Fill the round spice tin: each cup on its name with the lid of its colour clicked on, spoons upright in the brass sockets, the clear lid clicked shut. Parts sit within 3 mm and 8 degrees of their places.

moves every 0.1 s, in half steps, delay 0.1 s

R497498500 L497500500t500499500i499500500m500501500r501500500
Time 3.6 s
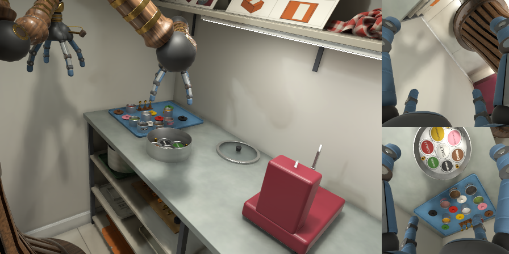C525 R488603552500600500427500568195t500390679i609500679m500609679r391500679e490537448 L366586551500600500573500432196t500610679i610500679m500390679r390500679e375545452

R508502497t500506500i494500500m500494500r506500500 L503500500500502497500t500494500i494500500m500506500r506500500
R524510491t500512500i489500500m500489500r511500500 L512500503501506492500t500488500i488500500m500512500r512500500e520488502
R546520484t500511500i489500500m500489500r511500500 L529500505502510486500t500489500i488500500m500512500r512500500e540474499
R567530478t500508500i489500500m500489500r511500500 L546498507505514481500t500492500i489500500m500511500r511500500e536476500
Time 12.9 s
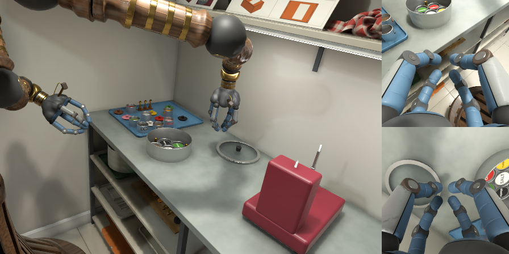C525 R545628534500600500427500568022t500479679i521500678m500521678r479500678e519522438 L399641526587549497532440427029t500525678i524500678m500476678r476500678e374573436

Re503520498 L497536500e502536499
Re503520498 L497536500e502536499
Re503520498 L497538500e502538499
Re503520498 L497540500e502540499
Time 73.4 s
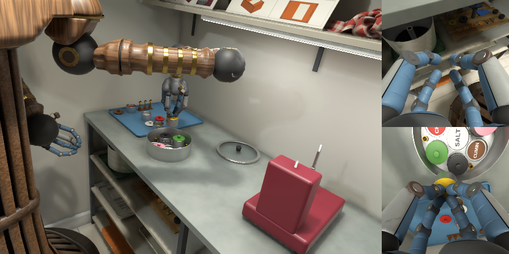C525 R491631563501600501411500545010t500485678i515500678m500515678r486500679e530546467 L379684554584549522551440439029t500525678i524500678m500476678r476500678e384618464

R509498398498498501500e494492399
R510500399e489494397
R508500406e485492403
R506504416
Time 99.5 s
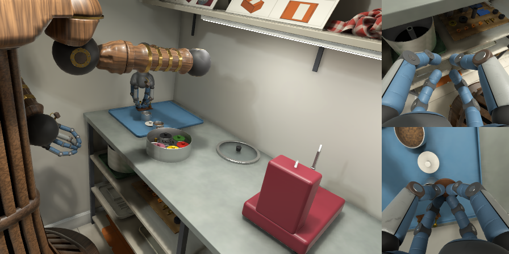C525 R450641606500600501408499539009t500486678i515500678m500515679r485499679e509559524 L379684554584549522551440439029t500525678i524500678m500476678r476500678e384618464

R579500443
R572502448
R563502453
R547504466e518496458
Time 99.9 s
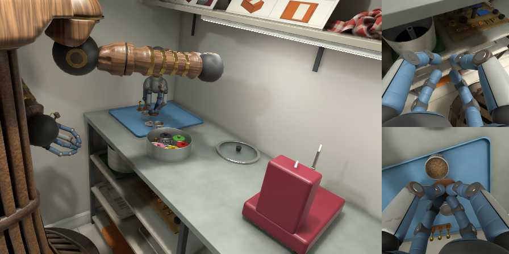C525 R468642594499600501408499539009t500486678i515500678m500515679r485499679e519558507 L379684554584549522551440439029t500525678i524500678m500476678r476500678e384618464

R528506478
R511502489
hold
hold
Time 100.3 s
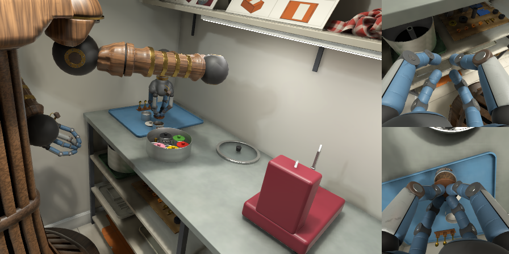C525 R474643590500600500408499539009t500486678i515500678m500515679r485499679e523558499 L379684554584549522551440439029t500525678i524500678m500476678r476500678e384618464

hold
hold
R497518499499500498500
R497536499
R497538499
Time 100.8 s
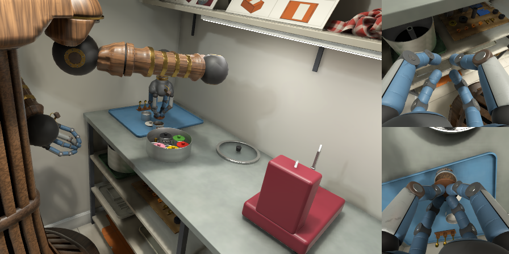C525 R474645590500600500408500539009t500486678i515500678m500515679r485499679e522559500 L379684554584549522551440439029t500525678i524500678m500476678r476500678e384618464

R499530498
R497524499500500500500
R497518499
R497514499
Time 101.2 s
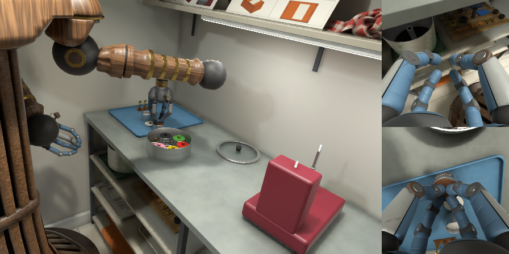C525 R474652590500600500408500539009t500486678i515500678m500515679r485499679e522564500 L379684554584549522551440439029t500525678i524500678m500476678r476500678e384618464

R497518499e497508503
R497518499e499502503
Re499504503
hold
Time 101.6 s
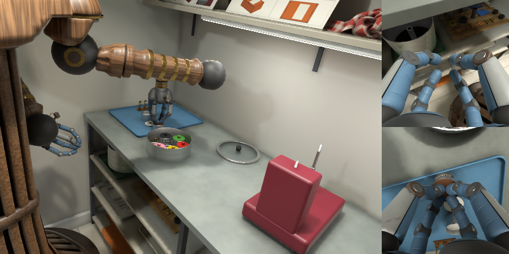C525 R473653590500600500408500539009t500485678i515500678m501515679r486499679e521563500 L379684554584549522551440439029t500525678i524500678m500476678r476500678e384617464

hold
R497498499
R497476499
R498444501
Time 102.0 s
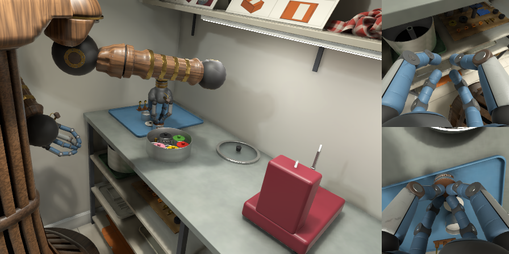C525 R474652590500600500408500539009t500486678i515500678m500515679r485499679e522563500 L379684554584549522551440439029t500525678i524500678m500476678r476500678e384618464

R497420497500504500500
R497422482500510500500e506460489
R498436467500516500500e510464477
R498456445500522500500e514474460
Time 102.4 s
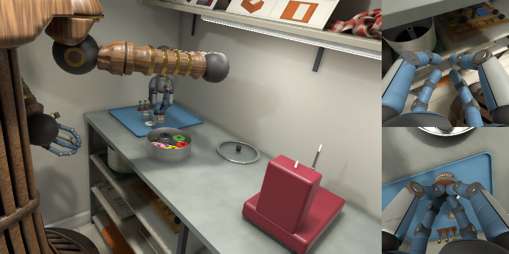C525 R474637588500600500410500544009t500486678i515500678m500515679r485499679e523556498 L379683554584549522551440439029t500525678i524500678m500476678r476500678e384617464

R498472425498528501500e521484438
R499480416498532501500
R498488415498534501500
R498494415500534500500
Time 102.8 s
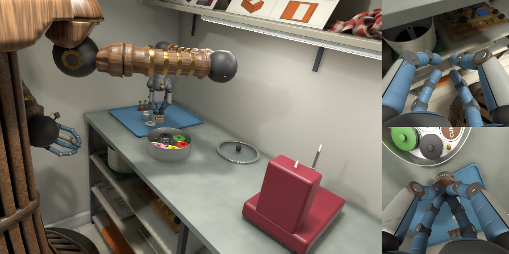C525 R474631571500600500422500563009t500486678i515500678m500515679r485499679e527551485 L379683554584549522551440439029t500525678i524500678m500476678r476500678e384619464

R498500413500534500500
R499502410498530501500m500481490e506500422
R499504416498524501500e505498425
R498508436498516501500e501502442
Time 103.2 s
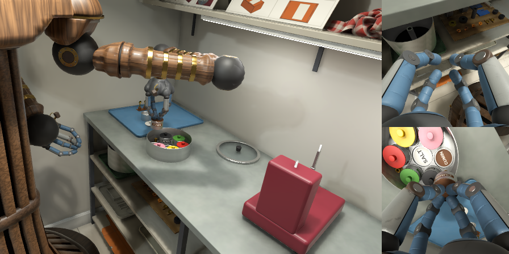C525 R474631552500600500440500580009t500486678i515500678m501515679r485499679e530552467 L379683554584549522551440439029t500525678i524500678m500476678r476500678e384618464

R497510460
R498504484
R498504494
R497498499
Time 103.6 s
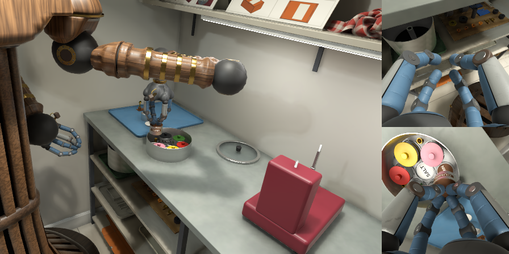C525 R474634544500600500444500583009t500486678i515500678m501515679r485499679e530553458 L379684554584549522551440439029t500525678i524500678m500476678r476500678e384617465

hold
Rm500481488r519501488
hold
R498506501
R498520501
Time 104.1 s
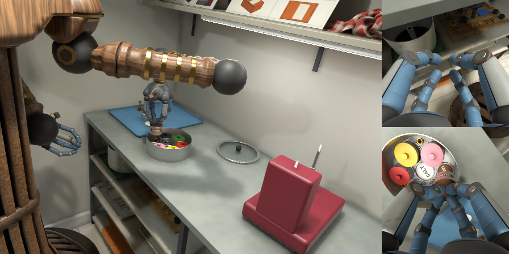C525 R474634544500600500444500583009t500485678i515500678m501515679r486499679e530553458 L379684554584549522551440439029t500525678i524500678m500476678r476500678e384617464

R498538501
R498554501
R497556499
R497548499
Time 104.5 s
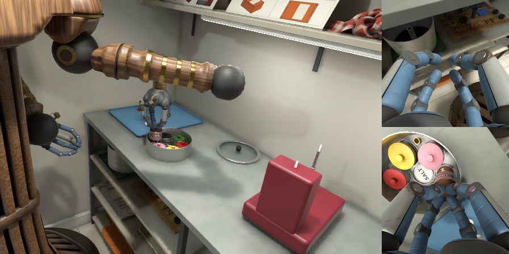C525 R474642545500600499444500583009t500485678i515500678m501515679r486499679e530558458 L379684554584549522551440439029t500525678i524500678m500476678r476500678e384617464

R497534499502502499500
R497520499e499510496
R497512499e500500500
R497512499e498508501
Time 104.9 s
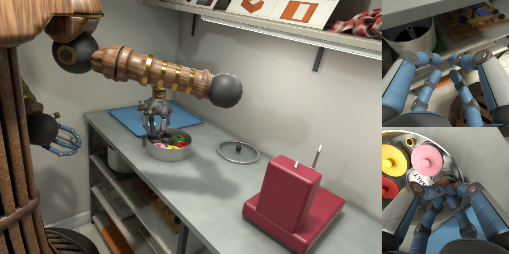C525 R474651545500600500444500583009t500485678i515500678m501515679r486499679e529563458 L379684554584549522551440439029t500525678i524500678m500476678r476500678e384617464

R497510499e498508501
hold
hold
hold
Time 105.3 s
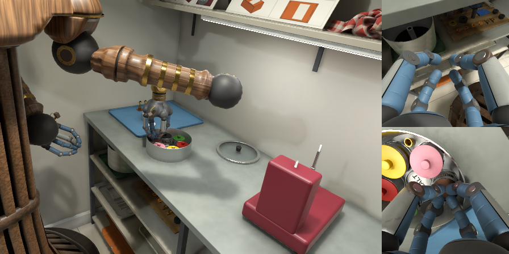C525 R474653544500600500445500583009t500485679i515500678m500514679r486499679e529564458 L379684554584549522551440439029t500525678i524500678m500476678r476500678e384617464

R497498499
hold
hold
hold
R497498499
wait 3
Rt500508495i488500493m499486492r514500492
Rt500502499i496500498m500496498r504500498
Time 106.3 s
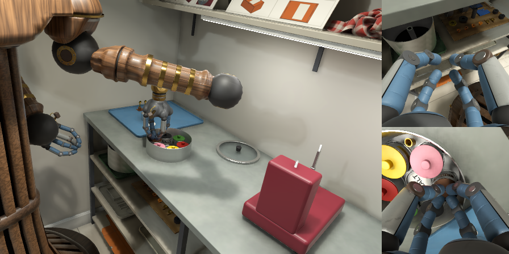C525 R475653544500600500444500583009t500485679i515500678m501514679r486499679e529564458 L379684554584549522551440439029t500525678i524500678m500476678r476500678e384617464

R496500500t500499500i501500500m500501500r499500500
Rt500499500i501500500m500501500
Rt500499500i502500500m500502500r499500500
Rr499500500
Rt500499499m500502500r499501499
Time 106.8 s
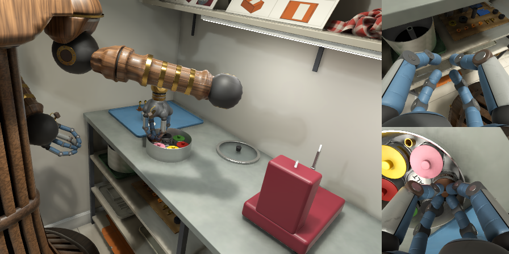C525 R474653544500600500444500583013t500483679i516499679m500515679r483499679e529564458 L379684554584549522551440439029t500525678i524500678m500476678r476500678e384617464

Ri502501500m501503500
hold
R496498501i503501500m501504501
R496494501
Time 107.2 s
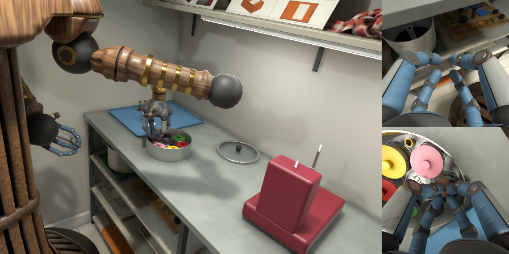C525 R475653544500600500444500583014t500482678i516499678m500515678r482499679e529564458 L379684554584549522551440439029t500525678i524500678m500476678r476500678e384617464

R496478500i503501501m501504502
R496460500499498498500t500501501m500504502
R495448509499496498500i499500500m499501500r499500500
R492446524500492500500i499500500m499499499
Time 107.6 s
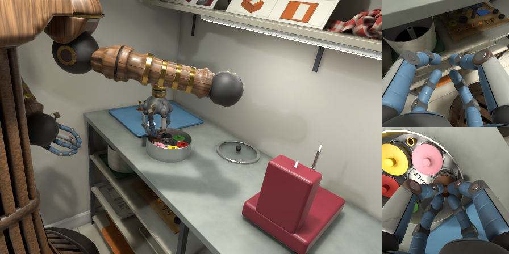C525 R474648545500600500444500583017t500482679i519500678m501519679r482500678e529561459 L379684554584549522551440439029t500525678i524500678m500476678r476500678e384617464

R486456553500484500500
R481472578500478500500t500499500m500499500e495484586
R477486595498474501500e490490601
R476492602500470500500e485494603
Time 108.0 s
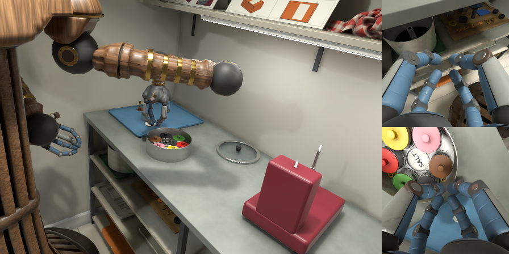C525 R472639556500600500435500576016t500482679i518500678m500518679r482500678e529556471 L379684554584549522551440439029t500525678i524500678m500476678r476500678e384617464

R475496605502468499500e477500604
R474498603502468499500e473502599
R476500602502468499500e467502597
R476502602502470499500e467506586
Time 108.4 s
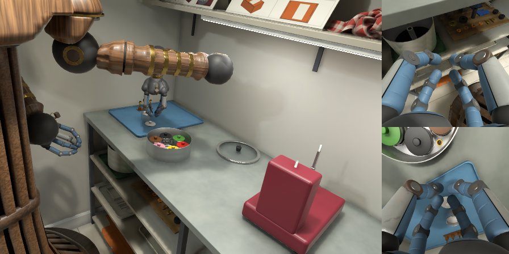C525 R467638579500600499419501558017t500482679i518500678m500518679r482500678e524555495 L379683554584549522551440439029t500525678i524500678m500476678r476500678e384617464

R477508595502476499500e463508581
R482520578502482499500e467512565
R488528550504490499500
R494526522504496499500
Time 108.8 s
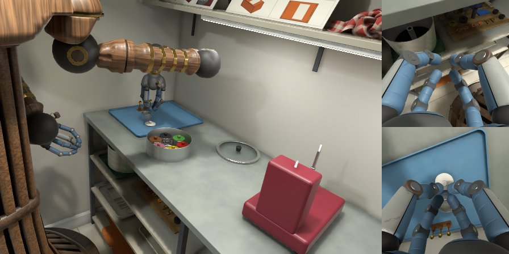C525 R462641600500600498409500541017t500481679i518500678m500518679r482500678e516556513 L379684554584549522551440439029t500525678i524500678m500476678r476500678e384617464

R498514505
hold
hold
hold
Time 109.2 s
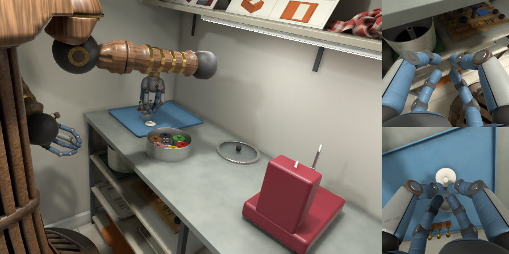C525 R462644604500600500408500539017t500481679i518500678m500518679r482500678e515559516 L379684554584549522551440439029t500525678i524500678m500476678r476500678e384617464

R497512499t500498500i502500501m500503500r498500501
R497526499
R497542497i502500500r498500500
R497552497
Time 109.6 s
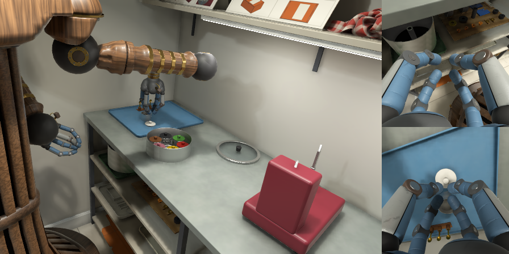C525 R462647604500600500408500540020t500480679i519500679m500520679r480500679e514561516 L379684554584549522551440439029t500525678i524500678m500476678r476500678e384617464

R497552499e496528500
R496544500e494522502
R497530499e497516499
R497516499e499508498
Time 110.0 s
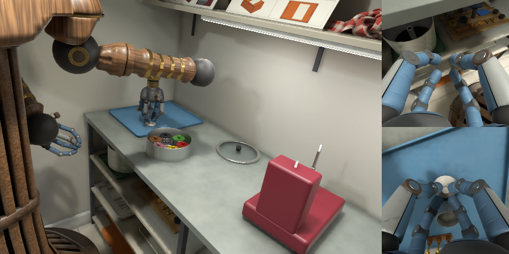C525 R462659603500600500408500540022t500480679i520500679m500521679r479500679e513567516 L379684554584549522551440439029t500525678i524500678m500476678r476500678e384617464

R497508499
hold
hold
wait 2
R497498499501500502500t500505500i495500500m500495500r504500500
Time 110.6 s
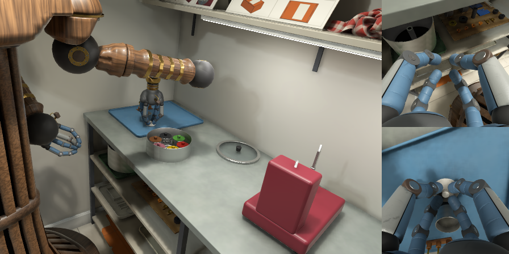C525 R462661604500600500408500540021t500480679i520500679m500521679r479500679e513568516 L379684554584549522551440439029t500525678i524500678m500476678r476500678e384617464

hold
Rt500506500i495500500m500495500r505500500
Rt500506500i495500500m500500499r505500500
Rt500501500i499500500r505500500
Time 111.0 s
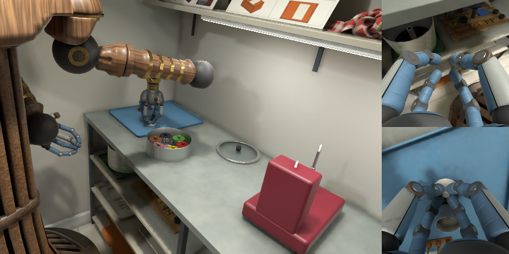C525 R462661604499600500408499540013t500484679i517500679m500518680r483500679e513568516 L379684554584549522551440439029t500525678i524500678m500476678r476500678e384617464

Rt500503497i495500497m500493497r504500497
Rt500507495i488499493m500485493r510500493
Rt500511493i483500490m500482491r515500490
Rt500511494i484500491
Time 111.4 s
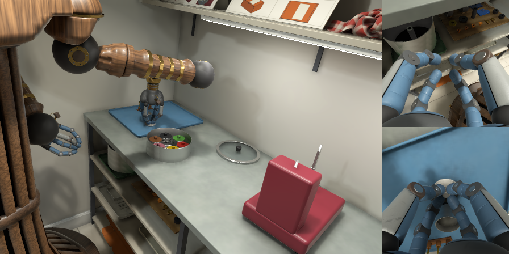C525 R462661604499600500408499540011t500486679i515500679m500516679r485500679e513568516 L379684554584549522551440439029t500525678i524500678m500476678r476500678e384617464

hold
Rt500511494
Ri484500490r515501491
R497490499m500483491
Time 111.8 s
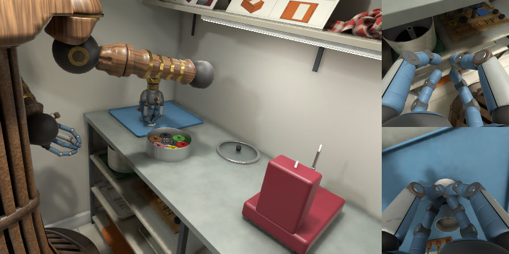C525 R462661603499600500408499540010t500486679i515500679m500516678r485499678e513568516 L379684554584549522551440439029t500525678i524500678m500476678r476500678e384617464

R497472499t500512494r516501491
R497448499i483501490
R497426499t500512493m500482490r516501490
R493424509e500460511
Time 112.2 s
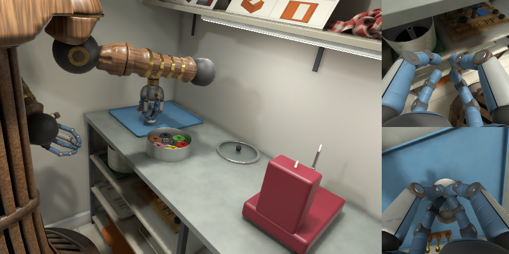C525 R462653603499600500408499540009t500487679i515500678m500516679r485500678e514566515 L379684554584549522551440439029t500525678i524500678m500476678r476500678e384617464

R482438526e487464531
R473460547e473480547
R464480562e463494558
R467496558
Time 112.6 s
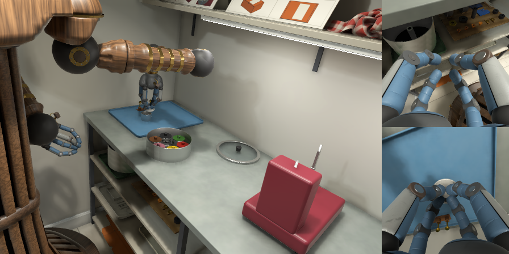C525 R458642611499600500408499540009t500487679i515500678m500516679r485500678e512558521 L379684554584549522551440439029t500525678i524500678m500476678r476500678e384617464

R476506542
R485506523
hold
R496498500
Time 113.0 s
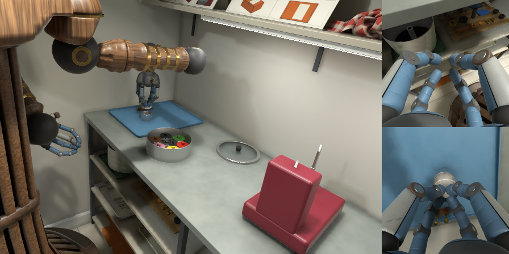C525 R453643619499600500408500540009t500487679i515500678m500516679r485500678e505559530 L379684554584549522551440439029t500525678i524500678m500476678r476500678e384617464

hold
hold
hold
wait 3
R498518501
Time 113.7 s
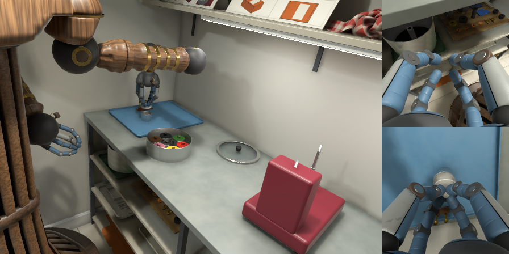C525 R453643619499600500408499540009t500487679i515500678m500516679r485500678e505559530 L379684554584549522551440439029t500525678i524500678m500476678r476500678e384617464

R501536502
R500538500
R500530500e496512501
R499524498
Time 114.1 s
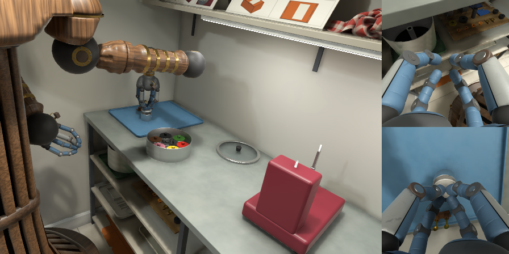C525 R454649620499600500408499540009t500487679i515500678m500516679r485500678e504563530 L379684554584549522551440439029t500525678i524500678m500476678r476500678e384617464

R497518499
R497516497
R497518497
R497518499
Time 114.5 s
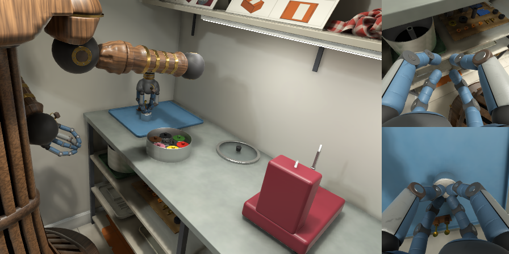C525 R454653620499600501408499540009t500487678i515500678m500516679r485500678e504565530 L379683554584549522551440439029t500525678i524500678m500476678r476500678e384617464

hold
hold
R497498497
R497476497
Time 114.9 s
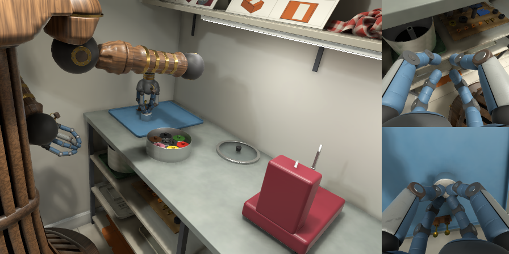C525 R454653620500600500408499540009t500487678i514500678m500516679r485499678e504565530 L379684554584549522551440439029t500525678i524500678m500476678r476500678e384617464

R497444499e503468503
R499418496e508452499
R502422484
R510438470
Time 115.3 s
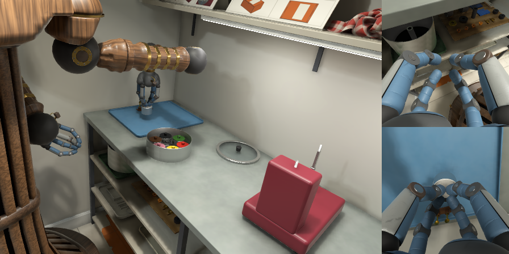C525 R454641619500600501408499540009t500487678i515500678m500516679r485499678e505559529 L379684554584549522551440439029t500525678i524500678m500476678r476500678e384617464

R523454450
R531470427e541484441
R538482412e545486428
R542490404e548492414
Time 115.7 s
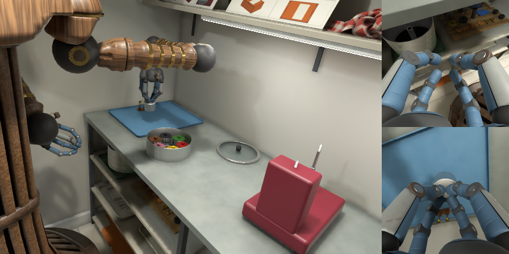C525 R460632606500600501408499540009t500487678i515500678m500516679r485499678e513553519 L379683554584549522551440439029t500525678i524500678m500476678r476500678e384617464

R541496402e543498412
R542498404e537500410
R542500404e532498408
R541500402e530498402
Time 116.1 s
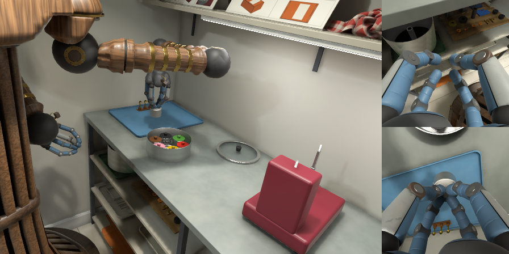C525 R470631585500600501408499540009t500487678i515500678m500516679r485499678e523552498 L379683554584549522551440439029t500525678i524500678m500476678r476500678e384617464

R543498403e523496401
R543498403497500499500e520494398
R543498403e514494393
R542502404e507498394
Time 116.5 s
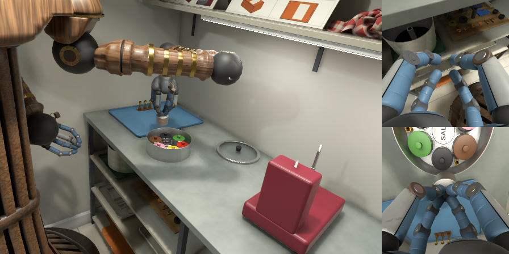C525 R480632563500600501408500540009t500487678i515500678m500516679r485499678e529550475 L379684554584549522551440439029t500525678i524500678m500476678r476500678e384617464

R538498412e501492400
R533504420e496500409
R524506441e495500433
R514510464
